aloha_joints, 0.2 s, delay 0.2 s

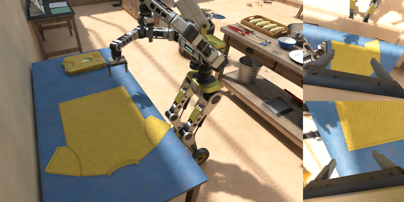R joints 90 39 -89 75 -90 91 -55, 539 -241 952, 0 0 -100, 100 2 0, 110. L joints 134 -3 -91 49 -52 115 -120, 403 -26 1291, 0 0 -100, 0 100 0, 110. Torso joints 406. Base. Camera 862 1045 1795, -32 -69 -65, -91 42 0
[2.342, -0.049, -1.580, 0.854, -0.915, 2.010, -2.088, 1.00, 1.566, 0.681, -1.557, 1.310, -1.579, 1.580, -0.957, 1.00, 0.406, 0.000, 0.000, 0.000]

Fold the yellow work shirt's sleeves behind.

[2.336, -0.015, -1.585, 0.907, -0.913, 1.993, -2.051, 1.00, 1.565, 0.681, -1.556, 1.312, -1.579, 1.580, -0.956, 1.00, 0.406, 0.000, 0.000, 0.000]
